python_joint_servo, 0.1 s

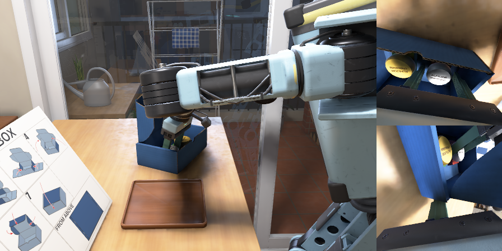R joints 63 20 -34 67 82 -75 22, 588 -98 42, 6 76 -64, 5 64 77, 0. L joints 101 20 -102 97 64 -73 80, 498 47 42, 26 -1 -96, 7 100 1, 68. Torso joints 461. Base. Camera 87 892 496, 36 -86 -37, -93 -38 -1
right.servo_j([1.097, 0.349, -0.602, 1.164, 1.434, -1.313, 0.380])
right.gripper.move(0.000)
left.servo_j([1.758, 0.342, -1.787, 1.699, 1.112, -1.281, 1.392])
left.gripper.move(0.068)
torso.move(0.461)
base.move(0.000, 0.000, 0.000)

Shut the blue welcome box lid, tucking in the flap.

right.servo_j([1.094, 0.348, -0.602, 1.161, 1.435, -1.312, 0.376])
left.servo_j([1.836, 0.342, -1.804, 1.761, 1.156, -1.313, 1.273])
left.gripper.move(0.071)
torso.move(0.462)
